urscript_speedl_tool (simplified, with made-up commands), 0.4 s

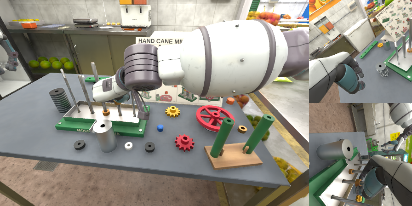R -142 289 421, -1 72 70, -100 0 -1, 11, tips 22 36 153, 23 78 155, 9 56 79. L -534 182 467, -1 100 0, -38 0 -92, 12, tips 21 -41 153, 30 -74 154, 6 -74 154. Base. Head 8 36. Camera 396, 0 59 81, 100 0 0

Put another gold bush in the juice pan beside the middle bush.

right: speedl(in_tool([0.085, 0.001, 0.088, 0.00, 0.00, 0.00]), a=5)
right: rq_move(255)
right: set_thumb([0.000, 0.000, 0.000])
right: set_index([0.000, 0.000, 0.000])
right: set_middle([0.000, 0.000, 0.000])
left: speedl(in_tool([0.000, 0.000, 0.000, 0.00, 0.00, 0.00]), a=5)
left: rq_move(229)
left: set_thumb([0.000, 0.000, 0.000])
left: set_index([0.000, 0.000, 0.000])
left: set_middle([0.000, 0.000, 0.000])
set_base([0.000, 0.000, 0.000])
set_head([0.00, 0.00])
